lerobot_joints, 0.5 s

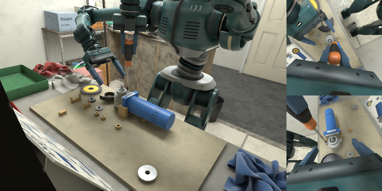R joints 73 63 -85 116 -63 48 -54, 395 -107 136, -1 77 -64, 100 1 0, 110. L joints 110 6 -91 97 -70 88 -45, 355 -61 244, 0 0 -100, -69 72 0, 29. Torso joints 422. Base. Camera 875 405 438, -71 -52 -47, -62 78 7
{"right_j1.pos": 72.7, "right_j2.pos": 62.6, "right_j3.pos": -84.6, "right_j4.pos": 116.0, "right_j5.pos": -62.8, "right_j6.pos": 48.0, "right_j7.pos": -54.1, "right_grip.pos": 100, "left_j1.pos": 110.2, "left_j2.pos": 5.7, "left_j3.pos": -91.3, "left_j4.pos": 97.2, "left_j5.pos": -69.8, "left_j6.pos": 88.1, "left_j7.pos": -45.1, "left_grip.pos": 26, "t1.pos": 422.3, "forward.pos": 0.0, "left.pos": 0.0, "turn_left.pos": 0.0}

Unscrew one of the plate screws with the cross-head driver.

{"right_j1.pos": 72.7, "right_j2.pos": 62.6, "right_j3.pos": -84.5, "right_j4.pos": 115.9, "right_j5.pos": -62.8, "right_j6.pos": 48.0, "right_j7.pos": -54.1, "right_grip.pos": 100, "left_j1.pos": 116.7, "left_j2.pos": 5.0, "left_j3.pos": -98.1, "left_j4.pos": 96.9, "left_j5.pos": -64.0, "left_j6.pos": 81.9, "left_j7.pos": 13.5, "left_grip.pos": 0, "t1.pos": 422.1, "forward.pos": 0.0, "left.pos": -0.2, "turn_left.pos": 0.0}
